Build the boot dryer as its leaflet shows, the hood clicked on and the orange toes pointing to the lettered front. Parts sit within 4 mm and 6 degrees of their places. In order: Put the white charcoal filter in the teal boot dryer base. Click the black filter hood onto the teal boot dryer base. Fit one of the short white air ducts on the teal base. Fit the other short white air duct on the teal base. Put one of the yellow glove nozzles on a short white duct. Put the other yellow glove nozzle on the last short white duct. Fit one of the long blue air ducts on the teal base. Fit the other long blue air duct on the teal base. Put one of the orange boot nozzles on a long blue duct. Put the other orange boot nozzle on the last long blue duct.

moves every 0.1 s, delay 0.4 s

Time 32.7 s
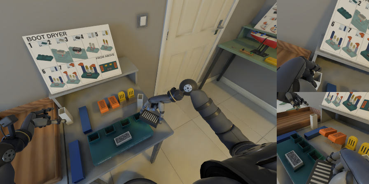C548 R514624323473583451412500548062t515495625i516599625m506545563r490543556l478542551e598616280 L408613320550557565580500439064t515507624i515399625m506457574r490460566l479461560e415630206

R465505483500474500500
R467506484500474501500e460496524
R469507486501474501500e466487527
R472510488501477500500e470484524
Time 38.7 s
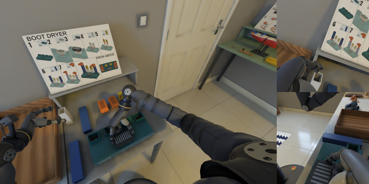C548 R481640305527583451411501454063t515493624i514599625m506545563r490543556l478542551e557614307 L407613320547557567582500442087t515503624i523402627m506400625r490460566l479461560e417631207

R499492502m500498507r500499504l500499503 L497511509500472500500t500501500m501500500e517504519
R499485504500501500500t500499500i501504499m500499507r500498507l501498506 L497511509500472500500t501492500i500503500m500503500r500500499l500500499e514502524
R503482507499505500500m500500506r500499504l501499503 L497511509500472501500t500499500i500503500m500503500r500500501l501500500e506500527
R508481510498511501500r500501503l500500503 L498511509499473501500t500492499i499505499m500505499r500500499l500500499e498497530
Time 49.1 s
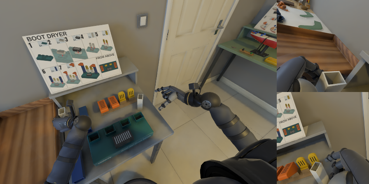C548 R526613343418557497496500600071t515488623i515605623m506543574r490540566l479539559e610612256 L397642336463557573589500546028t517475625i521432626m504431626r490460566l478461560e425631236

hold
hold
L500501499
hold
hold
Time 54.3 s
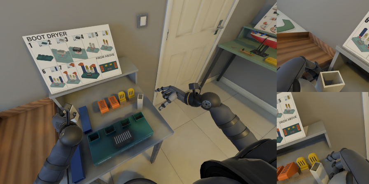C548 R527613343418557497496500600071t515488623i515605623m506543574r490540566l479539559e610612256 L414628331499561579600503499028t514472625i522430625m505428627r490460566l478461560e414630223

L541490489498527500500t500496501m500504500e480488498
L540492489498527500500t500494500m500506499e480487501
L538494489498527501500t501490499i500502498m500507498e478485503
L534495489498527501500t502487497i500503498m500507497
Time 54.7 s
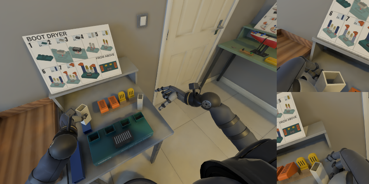C548 R527613343418557497496500600071t515488623i515605623m506543574r490540566l479539559e610612256 L433622326529563572592503460027t514473624i521431626m504430625r490460566l478461560e405626219

L529497490498524500500t502485496m500508497
L524499491498521500500
L517503492498515500500
L511505494499508500500t498497499i500505501m501501500
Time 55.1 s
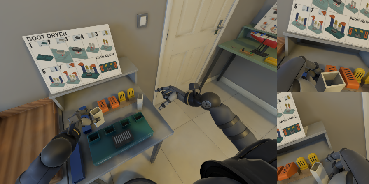C548 R527613343418557497496500600071t515488623i515605623m506543574r490540566l479539559e610612256 L451619320553566553569503427028t514474626i521431625m504431626r490460566l478461560e397621219

L505504497500504500500t498496498i500507501
Lt498495497m502503499
Lt500491496i500507500m501504498
Lt501488496i499506499m500505497
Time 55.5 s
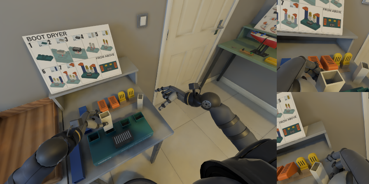C548 R527613343418557497496500600071t515488623i515605623m506543574r490540566l479539559e610612256 L461619316565568535547501412027t516473625i521430624m503431626r490460566l478461560e390615221

Lt502485497i499505498m499506497
hold
hold
L500499501i501500499m500501501
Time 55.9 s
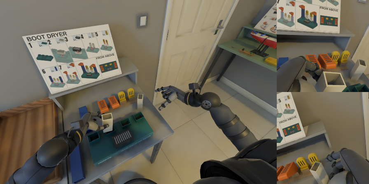C548 R527613343418557497496500600071t515488623i515605623m506543574r490540566l479539559e610612256 L462620315566568534545501411028t513474623i521432627m505430625r490460566l478461560e390615220

Li501501499m500503501
Li501503499m500505501
Li500508498m500509499
Li500511498m500513496
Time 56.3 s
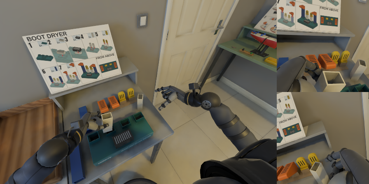C548 R527613343418557497496500600071t515488623i515605623m506543574r490540566l479539559e610612256 L462620315566568534545501411027t514473624i521431626m504430625r490460566l478461560e390615220

Li499512498
hold
hold
hold
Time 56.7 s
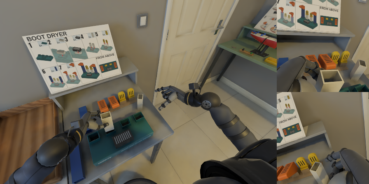C548 R527613343418557497496500600071t515488623i515605623m506543574r490540566l479539559e610612256 L462620315566568534545501411027t515471624i522429625m504429627r490460566l478461560e390615220

hold
hold
hold
hold
hold
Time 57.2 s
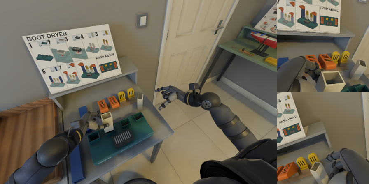C548 R527613343418557497496500600071t515488623i515605623m506543574r490540566l479539559e610612256 L462620315566568534545501411027t515474624i521432625m503432626r490460566l478461560e390615220

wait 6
L502502499500497501500
L503504499500495503500
L502505499
L501506500
L500505500
L501502500
L502500501
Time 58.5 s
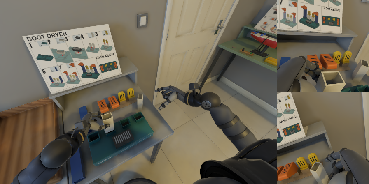C548 R527613343418557497496500600071t515488623i515605623m506543574r490540566l479539559e610612256 L463621315562569536549502413027t515474624i521432625m503432626r490460566l478461560e392617221

L503500502
L501502501501499498500
L497504498503499495500
L494507496504500493500
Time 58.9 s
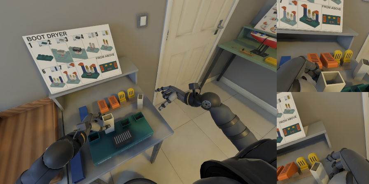C548 R527613343418557497496500600071t515488623i515605623m506543574r490540566l479539559e610612256 L463622315562569536549502413027t515474624i521432625m503432626r490460566l478461560e393618220

L493508496503500493500
L495509497502500495500
L498510498
L499510499
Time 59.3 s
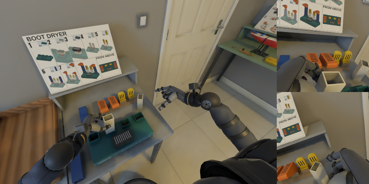C548 R526613343418557496496500600071t515488623i515605623m506543574r490540566l479539559e609612256 L463623315565565539549502413027t515474624i521432625m503432626r490460566l478461560e394618217

L499508500
hold
hold
hold
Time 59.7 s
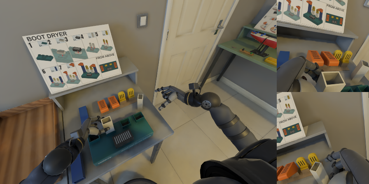C548 R527613343418557497496500600071t515488623i515605623m506543574r490540566l479539559e610612256 L461627314569560540549501413027t514474624i521432625m503432626r490460566l478461560e393617211

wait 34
Rm500500502
Ri503501501m499502516
Ri506501501m499515536
Ri507500501m500547545
Ri505499500m501558531
Rm501544511
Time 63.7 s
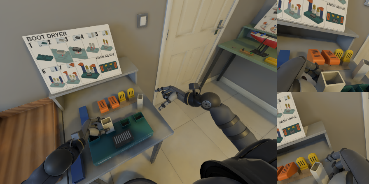C548 R527613343418557497496500600071t515488623i515605623m506543575r490540566l479539559e610612256 L461629314569560540549502413027t515474624i521432625m503432626r490460566l478461560e393618210

Rm501521501
hold
Rt500501501i501501500m500498500 Lt501487497i500499500m500508498
R496504507t500509502i501493500m500488500 Lt500494499i500499500m500504499
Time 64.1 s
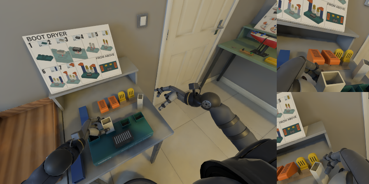C548 R526613343418557497496500600092t515488623i523605625m506585625r490540566l479539559e610612256 L461629314569560540549502413027t515474624i521432625m503432626r490460566l478461560e393618210

R489509516500502499500t500513502i500491500 Lt500501500m500500499
R483516525500505497500t500513501i500491499m500489500 L500500500t500502500i499500500m500499500e497498501
R479524531500507495500i500492499m500491500 Lt500503500i500498500m500498500
R477526532500508495500i500497500m500495500 L499499500t500504500i500497500m500496500
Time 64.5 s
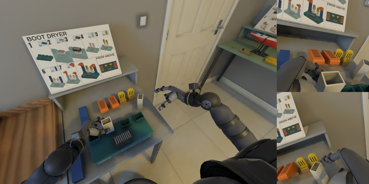C548 R527613343418557497496500600096t515488623i523601626m506605626r490540566l479539559e610612256 L461629314569560540549502413027t515474624i521431625m503432626r490460566l478461560e393618210

R477523529500508495500t500503498i500497500m500496500 Lt500508500i501493500m501493499
R480519521501506496500t500502500i500495500m500496499 L498495498t500506500i502495500m502494499
R486515512501504498500t500498500i500500499m500499500 L496489497i502497500
R493509505t500506500i500498500m500497500 L494487496m502499500
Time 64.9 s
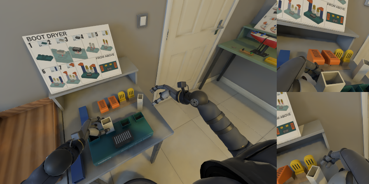C548 R520620353420560501502501600071t515504626i524589625m506590626r490540566l479539559e602618265 L461629314569560540549502413031t515476624i520429626m503430626r490460566l478461560e392617210

R498503502t500502499i500501500m500501500 L491488495i501500500
Rt500502500 L483490495
Ri500501500 L473492495500499500500
L464491497500495499500
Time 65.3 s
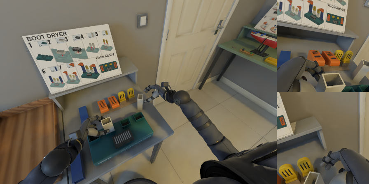C548 R512629363424564508510500599065t515505625i524585625m506585625r490540566l479539559e590624271 L460626314569560540549501413045t514483624i522423626m505423625r490460566l478461560e391616210

L457490501500489498500e485479484
L454489507501485498500
L454488512501483499500
L454488514500482499500
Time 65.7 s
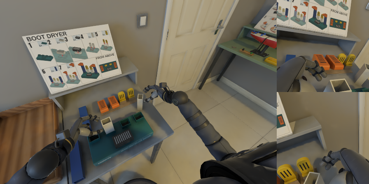C548 R511630363424564509511500599064t515508625i524586625m506586625r490540566l479539559e589625271 L452622312568561541550502413045t515483624i523423626m506423625r490460566l478461560e385609207

L453489512500483498500
L457491509501487499500e494490497
L462494505500493500500e489483495
L470497503500497500500e490484495
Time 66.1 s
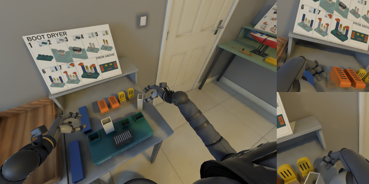C548 R511630363424564509511500599064t515508625i524586625m506586625r490540566l479539559e589625271 L433617315560558554566501425045t515483624i523423626m506423625r490460566l478461560e380603202

L479500502
L488500501
hold
hold
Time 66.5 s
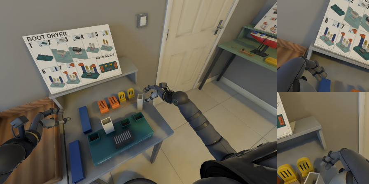C548 R511630363424564509511500599064t515508625i524586625m506586625r490540566l479539559e589625271 L414613320550557565579500439045t515483624i523423626m506423625r490460566l478461560e378599200

hold
hold
R497508500
R494516500499500500500
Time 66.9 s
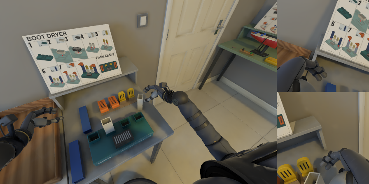C548 R511630363424564509511500599064t515508625i524586625m506586625r490540566l479539559e589625271 L408613320550557565580499439045t515483624i523423626m506423625r490460566l478461560e375595199

R491521501
R490523501
R491522501
R493518501
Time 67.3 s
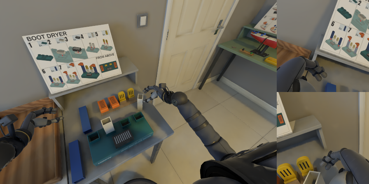C548 R510632363424564508511500599064t515508625i524586625m506586625r490540566l479539559e588625271 L408613320550557565580500440045t515483624i523423626m506423625r490460566l478461560e375595199

R494514500
R496511500
R498508500
R498504500
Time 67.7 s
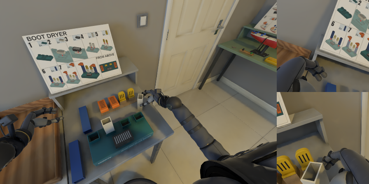C548 R507641364424564508511501599064t515508625i524586625m506586625r490540566l479539559e584627269 L408613320550557565580499440045t515483624i523423626m506423625r490460566l478461560e376595199

R499502500
hold
hold
Rt501507500i497493500m498493500
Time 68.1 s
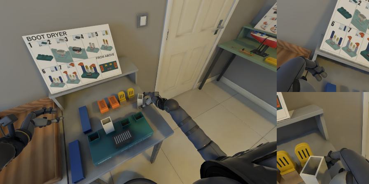C548 R505646364424564508511500599064t515508625i524586625m506586625r490540566l479539559e582628269 L408613320550557565580500440045t515483624i523423626m506423625r490460566l478461560e375595199

Rt502516500i497489500m498490500
hold
hold
Rt501505499i500498500
Rt501507499i500496500m499498500
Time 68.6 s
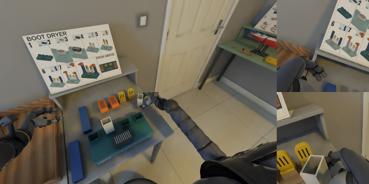C548 R505646364424564508511500599056t515511625i522582625m505582625r490540566l479539559e582628269 L408613320550557565580500440045t515483624i523423626m506423625r490460566l478461560e375595199

Rt501509498i501494500
Rt501511498i501492500m499497500
Rt501512497i500491499m500496500
Rt500513497i500490498m501495499
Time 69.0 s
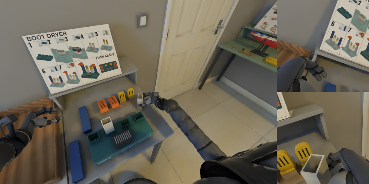C548 R505646364424564508511500599041t517521625i521577625m504577625r490540566l479539559e582628269 L408613320550557565580500440045t515483624i523423626m506423625r490460566l478461560e375595199

Rt500514497i499490498
hold
R500499500
R500492500
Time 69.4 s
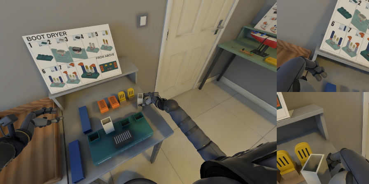C548 R505646364424564508511500599040t517522624i522576626m503577626r490540566l479539559e582628269 L408613320550557565580500440045t515483624i523423626m506423625r490460566l478461560e375595199

R499482499
R497471496501503500500
R494464493501506500500 L500500500
R488460486501512501500
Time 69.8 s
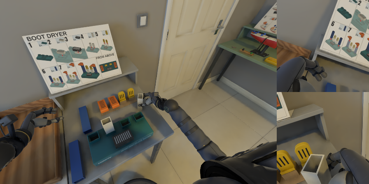C548 R505646364424564508511501599039t517522624i521576626m504577626r490540566l479539559e582628269 L408613320550557565580500440045t515483624i523423626m506423625r490460566l478461560e375595199

R483459481502518503500
R481464477503521503500e455513478
R480470474503521503500e463508482
R480477471503522503500e467505482
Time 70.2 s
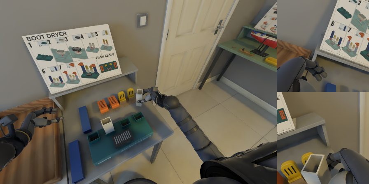C548 R503632362424564514518499598039t517522624i521576626m504577626r490540566l479539559e579630268 L408613320550557565580500440045t515483624i523423626m506423625r490460566l478461560e375595199

R480484467502522503500e469504480
R479491462503522503500e474502481
R479497459503523503500e480501485
R482505457503524503500e485500492
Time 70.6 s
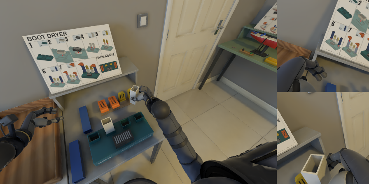C548 R495618353430560539547497588039t517522624i521576626m504577626r490540566l479539559e561635260 L408613320550557565580500440045t515483624i523423626m506423625r490460566l478461560e376595199

R484511458503522503500e487499496
R488517465503518503500e491499496
R491521473502513502500e496500499
R495522483500507501500e501500500
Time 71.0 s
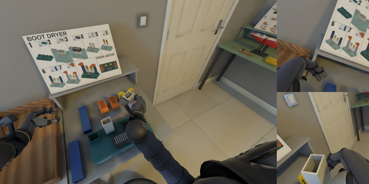C548 R488614337445554563574497567039t517522624i521576626m504577626r490540566l479539559e550636253 L408613320550557565580499440045t515483624i523423626m506423625r490460566l478461560e376595199

R498518492500503500500e504500498
R499511497
hold
hold
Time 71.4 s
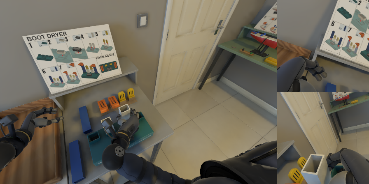C548 R484621324461550577589498546039t517522624i521576626m504577626r490540566l479539559e546636251 L408613320550557565580499440045t515483624i523423626m506423625r490460566l478461560e376595199

R500500500
hold
R501501501498500500500
R501503502497499501500
R500504501
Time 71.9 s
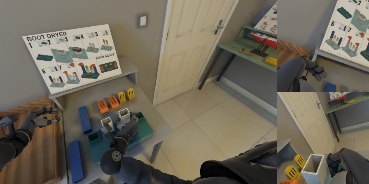C548 R483625323462550578589498545039t517522624i521576626m504577626r490540566l479539559e547636250 L408613320550557565580500440045t515483624i523423626m506423625r490460566l478461560e376595199

R500505500
R501504499
R501502499
R501501498
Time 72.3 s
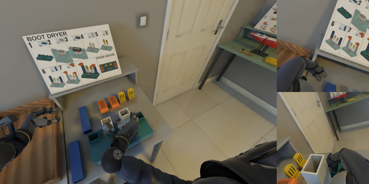C548 R483626323461552576589500546039t517522624i521576626m504577626r490540566l479539559e547636250 L408613320550557565580500440045t515483624i523423626m506423625r490460566l478461560e376595199

R502500497499500499500
R500501499496500498500
R498501503493500496500
R497503506491500495500e488500514
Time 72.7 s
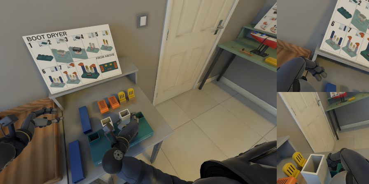C548 R484628323461552576589500546039t517522624i521576626m504577626r490540566l479539559e548636250 L408613320550557565580500440045t515483624i523423626m506423625r490460566l478461560e376595199

R496505506491500495500e491499521
R497508505494500497500e495499515
R499509503497500499500
R500508500
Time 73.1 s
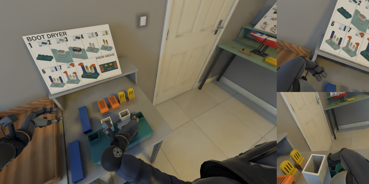C548 R483628323463559572589499546039t517522624i521576626m504577626r490540566l479539559e546636249 L408613320550557565580500440045t515483624i523423626m506423625r490460566l478461560e376595199

R500507500
hold
R500501500
hold
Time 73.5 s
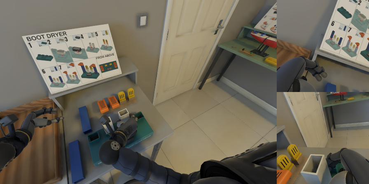C548 R483632325466565568589500546039t516522624i521576626m504577626r490540566l479539559e544636255 L408613320550557565580500440045t515483624i523423626m506423625r490460566l478461560e376595199

hold
hold
Rt499501500i500499500m500499500
Rm500499500
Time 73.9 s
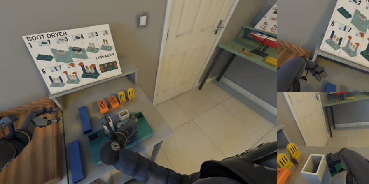C548 R483633325466565568589500546039t516522624i521576626m504577626r490540566l479539559e544636255 L408613320550557565580500440045t515483624i523423626m506423625r490460566l478461560e376595199

R501499499t500499500i500501500m500501500
Rt500499500i500502500m500502500
Rt501498500i500503500m500503500
R501499499t501496500i500504500m500504500
R503495495t500491500i501505500m501505500
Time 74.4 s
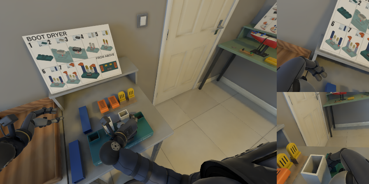C548 R483633325466565568589500546042t516521625i521577626m504577626r490540566l479539559e544636255 L408613320550557565580500440045t515483624i523423626m506423625r490460566l478461560e376595199

R505491491t499493500i502503500m502502500
R507487488t499495500
R509483487499499500500
R512476491500497500500
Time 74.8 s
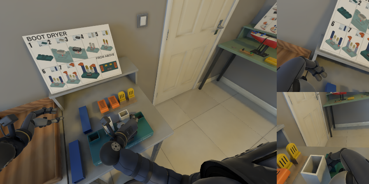C548 R483633324466565568589500546049t517517625i521581626m504581626r490540566l479539559e545636254 L408613320550557565580500440045t515483624i523423626m506423625r490460566l478461560e376595199

R514472499500494500500
R512474511500488501500
R509480521500483501500
R508484529501479501500
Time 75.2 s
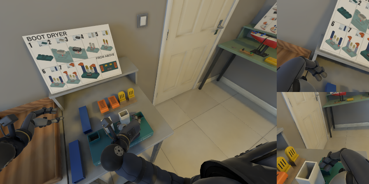C548 R486626319464566566588500547057t516511625i523583626m506583626r490540566l479539559e546636252 L408613320550557565580500439045t515483624i523423626m506423625r490460566l478461560e376595199

R507486535501477502500
R505489541501476502500e534493529
R504491546501475502500e535489532
R503494549501475502500e539483537
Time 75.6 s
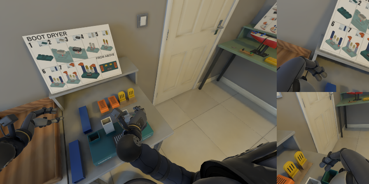C548 R491616325451565558577501564057t516511625i523583626m506583626r490540566l479539559e551636257 L408613320550557565580500439045t515483624i523423626m506423625r490460566l478461560e376595199

R503496551501476502500e540478540
R504499552501476502500
R504501551500476502500
R504503548500476502500
